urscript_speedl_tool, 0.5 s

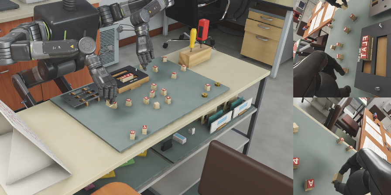R -116 712 1135, 3 100 -3, 69 -5 -72, 6, tips 15 31 124, 16 60 125, 7 44 65, -10 41 58, -21 41 52. L 25 697 1424, 27 96 0, 4 -1 100, 14, tips 15 -26 124, 15 -68 125, 6 -43 74, -10 -40 66, -21 -39 59. Base. Camera 793, 2 52 85, 100 -4 0

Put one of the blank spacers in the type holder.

speedl(in_tool([0.176, -0.092, -0.031, -0.05, 0.00, -0.01]), a=5) # right
rq_move(255) # right
set_thumb([0.000, 0.000, 0.000]) # right
set_index([0.000, 0.000, 0.000]) # right
set_middle([0.000, 0.002, -0.007]) # right
set_ring([-0.002, 0.001, -0.001]) # right
set_little([0.000, 0.000, 0.000]) # right
speedl(in_tool([-0.090, 0.050, 0.025, 0.25, 0.16, 1.14]), a=5) # left
rq_move(217) # left
set_thumb([0.000, 0.000, 0.000]) # left
set_index([0.000, 0.000, 0.000]) # left
set_middle([0.000, 0.000, 0.000]) # left
set_ring([0.000, 0.000, 0.000]) # left
set_little([0.000, 0.000, 0.000]) # left
set_base([0.000, 0.000, 0.000])
